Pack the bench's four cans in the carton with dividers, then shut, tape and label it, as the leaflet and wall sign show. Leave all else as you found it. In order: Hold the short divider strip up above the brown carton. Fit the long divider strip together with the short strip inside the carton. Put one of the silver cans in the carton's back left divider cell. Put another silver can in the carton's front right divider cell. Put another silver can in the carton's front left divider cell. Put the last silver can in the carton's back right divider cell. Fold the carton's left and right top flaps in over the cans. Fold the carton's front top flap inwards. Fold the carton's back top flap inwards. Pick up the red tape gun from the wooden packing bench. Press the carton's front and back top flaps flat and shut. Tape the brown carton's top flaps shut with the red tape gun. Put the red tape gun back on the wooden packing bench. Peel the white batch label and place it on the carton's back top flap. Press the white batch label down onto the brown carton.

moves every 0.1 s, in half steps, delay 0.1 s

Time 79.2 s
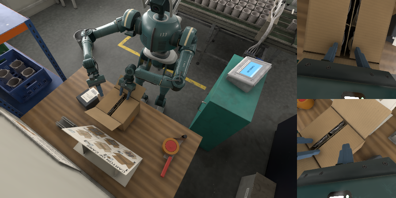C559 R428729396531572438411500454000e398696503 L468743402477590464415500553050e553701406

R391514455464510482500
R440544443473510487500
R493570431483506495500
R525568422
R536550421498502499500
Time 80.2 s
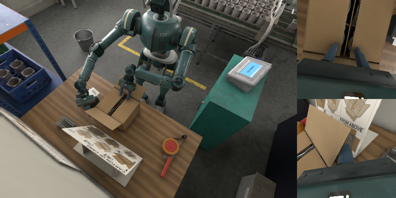C559 R415741366533549419408500462000e412710484 L468743402477591464415500553050e553701406

R540440553508498502500
R549464562508498502500
R552488567508498502500
R550512566510498503500
R541532557510500503500
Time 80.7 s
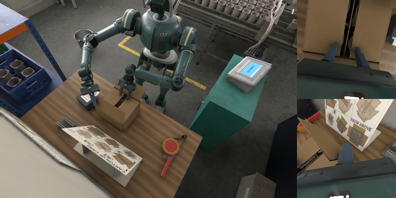C559 R425729380532555423407500462000e401701497 L468743402477590464415500553050e553701406

R529546541510500503500
R521550526510498501500
R512536514
hold
R499510502
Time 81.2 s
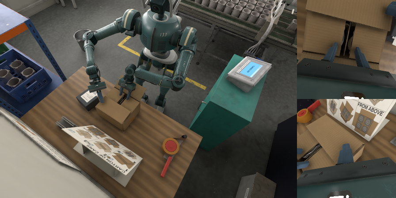C559 R431738390530560426407500462000e399702503 L468743402477591464415500553050e553701406

hold
hold
L506476502
L510446507
L510424509499504502500
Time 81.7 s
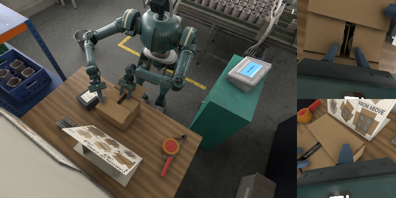C559 R431738390530561426408500462000e399702503 L468739403477590464415500553050e553698406

L510418509499510504500
L524432512497526510500
L539454515495542515500
L551474516494548519500
L555488520494550519500
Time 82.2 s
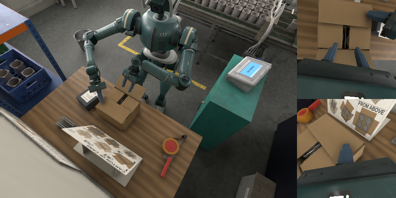C559 R431738390531561426408500462000e399702503 L474723406464588468427495568050e562694402

L558494523494550519500
L560496523494550519500
L560498523494550519500
L560500523496552520500e622500533
L560500523496552520500e613494540
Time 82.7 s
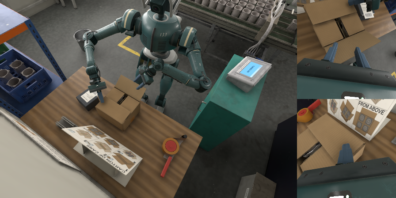C559 R431738390531561427408500462000e400702503 L490720412437576486468491594050e594698405

L562500524494550519500
L561504526494550519500
L559514525494550519500
L550534520495546517500
L537556516497540516500
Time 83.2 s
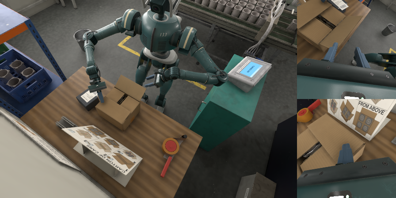C559 R431738390531561427408500462000e400702503 L507721419424563516517495598050e622697418

L506568514498528512500
L474568515498514506500
L450552518497506501500
L440530517
L444500503
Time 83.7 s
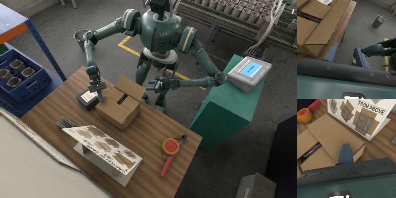C559 R431738390530561427408500462000e400702503 L505737424424557531538500592050e620706420

L452476487
L459458470499500497500
L464450455499500496500
L461454444499500496500
L459464439497500497500
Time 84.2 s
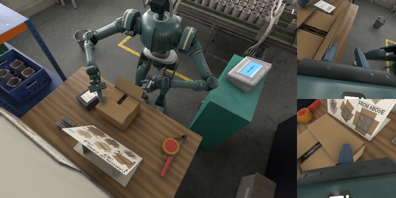C559 R431738390530561427408500462000e400702503 L492729417426559531538499592050e604706411

L456480433497500497500
L455498431
L456518433499498497500
L459530439497498497500
L465538447497500497500
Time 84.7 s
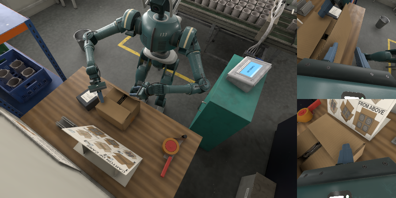C559 R431738390530561427408500462000e400702503 L480729400428562531539499592049e589706406

L470542450497500497500
L477536447499504497500
L483524436498506499500
L487520429498508499500
L490520434499508497500
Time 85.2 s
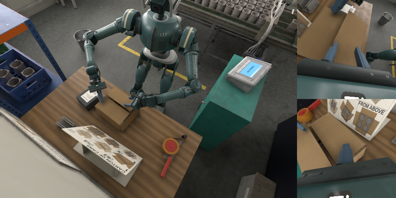C559 R431738390530561427408500462000e400702503 L475736387430563533542500591049e578707405

L494526460499506497500
L499532485
L501526496
hold
hold
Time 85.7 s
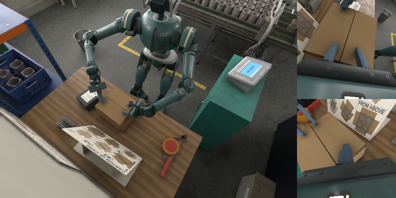C559 R431739390530561427408500462000e400702503 L473741377432564536546500589050e568706405

R500504500
R499500502 L503506499
R493478515 L510488495
R488450524 L518464489
R488420524e484460522 L526446485
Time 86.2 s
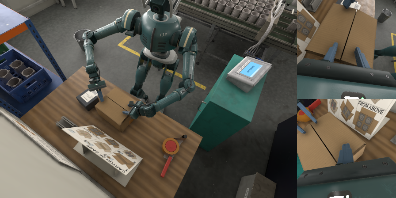C559 R430735392530561427408500462000e399701505 L475738376432564536546500589050e569706405

R490408518 L529436482
R495416509 L530430478
R499434502 L528430479
R501462498 L524442483
L516456488
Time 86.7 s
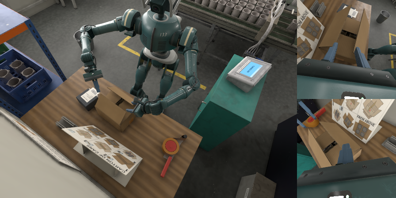C559 R429714396530561427408500462000e396692508 L482720371432564535546500589050e573697402

L508476494
hold
hold
hold
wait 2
B503501506
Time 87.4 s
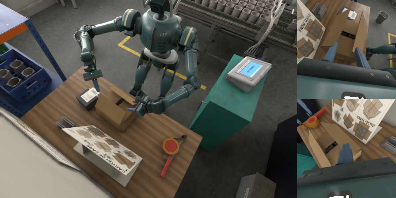C559 R429714395530561427408500462000e396692508 L484715370432564536546500589050e574694401

B507503518
B511505531
B514507542
B518509551
R500500500 B521511560
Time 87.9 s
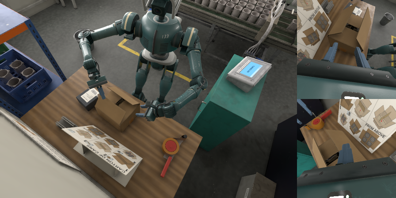C559 R442714380538561431412501452000e397692491 L499715360429564528536500593050e583694401

B523512567
B525512572
B526513574
B526513575
B525513573
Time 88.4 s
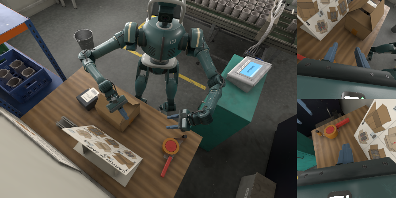C559 R482714346555561443428501431000e408692444 L542716343424564508510500599050e612694404

B523512568
B521511562
B519509555
B516508546
B512506534
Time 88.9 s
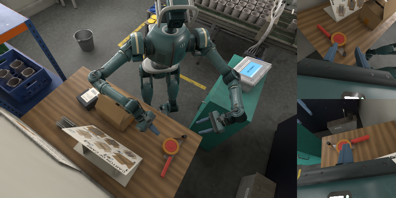C559 R525714327567561458447501415000e431692402 L584716338424564489486500599050e638694415

B508504522
B503501510
hold
hold
hold
